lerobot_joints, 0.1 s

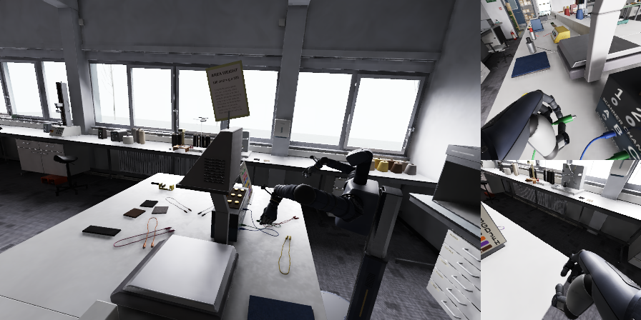R joints 137 88 -115 131 -108 83 -78, 458 -359 224, 31 37 -88, 64 -76 -10, 7, tips 18 32 107, 18 63 108, 7 44 74, -10 40 66, -22 39 60. L joints 127 52 -135 116 -102 99 3, 489 386 123, 43 14 -89, 46 -88 9, 1, tips 18 -34 106, 20 -56 108, 7 -45 63, -10 -43 56, -22 -42 51. Torso joints 721. Base. Camera 58 1349 761, 51 -82 -25, -84 -54 7
{"right_j1.pos": 137.5, "right_j2.pos": 87.9, "right_j3.pos": -115.0, "right_j4.pos": 130.5, "right_j5.pos": -108.0, "right_j6.pos": 83.5, "right_j7.pos": -77.6, "right_grip.pos": 7, "right_thumb_x.pos": 17.7, "right_thumb_y.pos": 31.8, "right_thumb_z.pos": 106.7, "right_index_x.pos": 17.7, "right_index_y.pos": 63.1, "right_index_z.pos": 107.6, "right_middle_x.pos": 6.6, "right_middle_y.pos": 43.6, "right_middle_z.pos": 73.8, "right_ring_x.pos": -10.2, "right_ring_y.pos": 40.1, "right_ring_z.pos": 66.0, "right_little_x.pos": -21.6, "right_little_y.pos": 38.6, "right_little_z.pos": 59.9, "left_j1.pos": 126.8, "left_j2.pos": 52.2, "left_j3.pos": -134.8, "left_j4.pos": 115.7, "left_j5.pos": -102.2, "left_j6.pos": 98.8, "left_j7.pos": 2.8, "left_grip.pos": 1, "left_thumb_x.pos": 18.2, "left_thumb_y.pos": -34.3, "left_thumb_z.pos": 106.0, "left_index_x.pos": 19.7, "left_index_y.pos": -56.4, "left_index_z.pos": 107.6, "left_middle_x.pos": 6.7, "left_middle_y.pos": -44.8, "left_middle_z.pos": 62.6, "left_ring_x.pos": -9.8, "left_ring_y.pos": -42.5, "left_ring_z.pos": 56.0, "left_little_x.pos": -21.8, "left_little_y.pos": -41.7, "left_little_z.pos": 51.3, "t1.pos": 721.1, "forward.pos": 0.0, "left.pos": 0.0, "turn_left.pos": 0.0}

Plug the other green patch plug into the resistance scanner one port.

{"right_j1.pos": 137.3, "right_j2.pos": 88.2, "right_j3.pos": -115.2, "right_j4.pos": 130.6, "right_j5.pos": -108.3, "right_j6.pos": 83.3, "right_j7.pos": -77.7, "right_grip.pos": 7, "right_thumb_x.pos": 17.7, "right_thumb_y.pos": 31.7, "right_thumb_z.pos": 106.7, "right_index_x.pos": 17.6, "right_index_y.pos": 63.5, "right_index_z.pos": 107.7, "right_middle_x.pos": 6.6, "right_middle_y.pos": 43.7, "right_middle_z.pos": 74.0, "right_ring_x.pos": -10.3, "right_ring_y.pos": 40.1, "right_ring_z.pos": 65.8, "right_little_x.pos": -21.4, "right_little_y.pos": 38.6, "right_little_z.pos": 60.0, "left_j1.pos": 123.2, "left_j2.pos": 53.9, "left_j3.pos": -131.4, "left_j4.pos": 109.6, "left_j5.pos": -106.6, "left_j6.pos": 97.8, "left_j7.pos": -5.3, "left_grip.pos": 0, "left_thumb_x.pos": 18.8, "left_thumb_y.pos": -42.5, "left_thumb_z.pos": 102.1, "left_index_x.pos": 20.6, "left_index_y.pos": -48.4, "left_index_z.pos": 102.7, "left_middle_x.pos": 6.7, "left_middle_y.pos": -44.9, "left_middle_z.pos": 62.5, "left_ring_x.pos": -9.9, "left_ring_y.pos": -42.2, "left_ring_z.pos": 56.2, "left_little_x.pos": -21.4, "left_little_y.pos": -41.7, "left_little_z.pos": 51.3, "t1.pos": 722.3, "forward.pos": 0.0, "left.pos": 0.0, "turn_left.pos": 0.0}
